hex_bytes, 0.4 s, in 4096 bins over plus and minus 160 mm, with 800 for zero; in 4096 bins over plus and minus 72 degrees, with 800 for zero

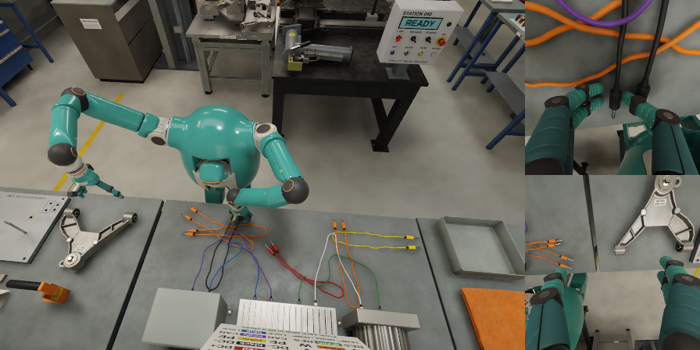R -624 827 524, -1 100 1, -100 -1 8, 126, tips 0 -75 146, 12 74 147, -12 74 147. L -107 1134 582, 4 99 10, -94 1 34, 25, tips 0 21 146, 12 -21 147, -12 -20 147. Base. Camera 1972, 0 80 60, 100 0 0

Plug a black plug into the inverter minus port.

8008008008008008000008008008008008008008008008008067FE8227FB809800EAD8007AC8008008317FB800853800800800800
